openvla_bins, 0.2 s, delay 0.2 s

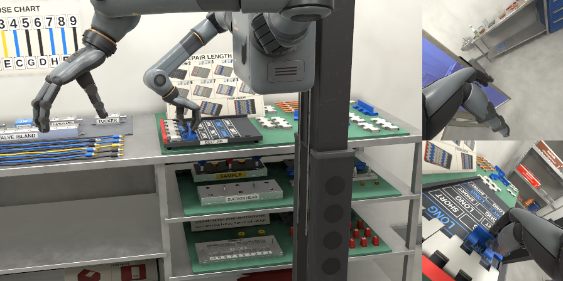R -80 -47 1855, 6 95 31, 96 -14 23, 1, tips 17 38 123, 24 55 125, 6 54 124, -13 51 121. L -264 -44 962, 3 95 31, 85 -19 49, 96, tips 17 13 122, 29 -106 123, 6 -107 125, -18 -107 121. Base. Camera 598, -3 -95 -31

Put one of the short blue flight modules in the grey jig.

122 129 127 128 128 128 2 128 128 128 128 128 128 128 128 128 128 128 128 128 128 128 128 128 128 255 128 128 128 128 128 128 128 128 128 128 128 128 128 128 128
